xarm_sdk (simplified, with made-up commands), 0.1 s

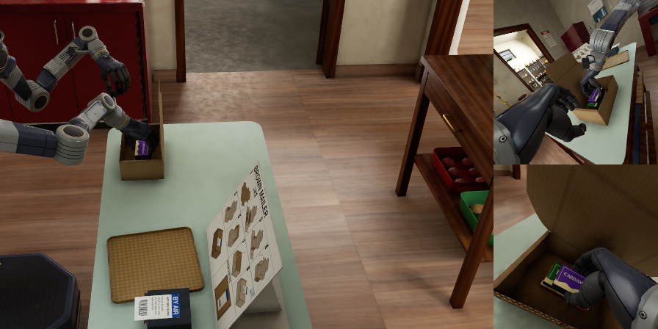R 544 180 800, 4 16 -99, 100 -2 3, 44, tips 14 14 124, 21 74 125, 4 74 125, -12 73 122, -27 70 109. L 448 369 913, 18 -42 -89, -58 69 -44, 36, tips 15 -21 125, 21 -72 125, 4 -72 125, -13 -72 121, -28 -75 109. Base. Camera 643 -1589 2054, 12 79 -60, 99 -13 4
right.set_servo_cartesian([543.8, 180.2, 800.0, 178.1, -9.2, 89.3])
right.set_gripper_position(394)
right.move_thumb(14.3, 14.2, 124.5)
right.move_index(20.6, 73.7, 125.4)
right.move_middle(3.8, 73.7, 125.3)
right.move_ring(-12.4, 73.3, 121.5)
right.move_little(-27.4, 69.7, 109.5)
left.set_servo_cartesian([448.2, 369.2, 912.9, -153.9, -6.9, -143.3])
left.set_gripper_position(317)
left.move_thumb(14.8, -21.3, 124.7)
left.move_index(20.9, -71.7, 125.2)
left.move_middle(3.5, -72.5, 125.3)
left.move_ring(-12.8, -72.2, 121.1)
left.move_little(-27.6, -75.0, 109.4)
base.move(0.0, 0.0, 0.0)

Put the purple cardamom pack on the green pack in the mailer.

right.set_servo_cartesian([543.7, 180.2, 799.3, 178.1, -9.2, 89.3])
right.set_gripper_position(430)
right.move_thumb(14.3, 11.8, 124.5)
right.move_index(20.6, 76.7, 125.4)
right.move_middle(3.8, 76.7, 125.2)
right.move_ring(-12.4, 76.3, 121.5)
right.move_little(-27.4, 73.3, 109.5)
left.set_servo_cartesian([448.3, 369.4, 912.8, -154.0, -6.9, -143.3])
left.set_gripper_position(318)
left.move_thumb(14.9, -20.7, 124.4)
left.move_index(20.9, -71.9, 125.2)
left.move_middle(3.6, -72.5, 125.3)
left.move_little(-27.6, -75.4, 109.4)
base.move(0.0, 0.2, 0.0)
